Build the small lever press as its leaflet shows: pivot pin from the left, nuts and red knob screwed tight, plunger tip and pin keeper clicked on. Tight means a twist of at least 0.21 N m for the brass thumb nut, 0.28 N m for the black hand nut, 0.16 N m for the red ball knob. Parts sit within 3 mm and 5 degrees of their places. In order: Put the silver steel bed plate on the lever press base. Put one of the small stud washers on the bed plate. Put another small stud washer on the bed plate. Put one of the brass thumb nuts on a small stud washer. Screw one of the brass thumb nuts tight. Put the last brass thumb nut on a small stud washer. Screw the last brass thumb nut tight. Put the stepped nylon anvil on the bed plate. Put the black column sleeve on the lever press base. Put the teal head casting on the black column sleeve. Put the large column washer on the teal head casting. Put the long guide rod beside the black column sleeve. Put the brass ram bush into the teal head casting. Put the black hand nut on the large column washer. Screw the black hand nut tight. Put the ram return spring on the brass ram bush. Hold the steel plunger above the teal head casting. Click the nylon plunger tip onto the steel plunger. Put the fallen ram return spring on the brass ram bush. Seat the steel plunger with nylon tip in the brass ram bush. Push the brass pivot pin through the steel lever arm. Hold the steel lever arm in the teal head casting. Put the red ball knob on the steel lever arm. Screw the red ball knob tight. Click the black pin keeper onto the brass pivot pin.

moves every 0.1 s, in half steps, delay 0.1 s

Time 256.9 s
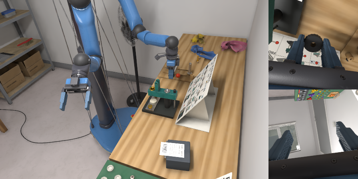C538 R426642398494542410600500493094e425656521 L540696517500600500526500596038e494644584

L461480388
L465486398499498502500
L472494424499498502500
L482502454498498499500
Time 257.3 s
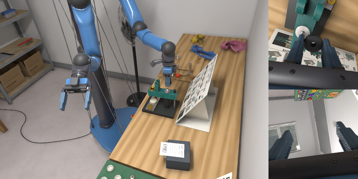C538 R426642398494542410600500493094e425656521 L532692494499600501524500597038e496633567

L493504479
hold
hold
hold
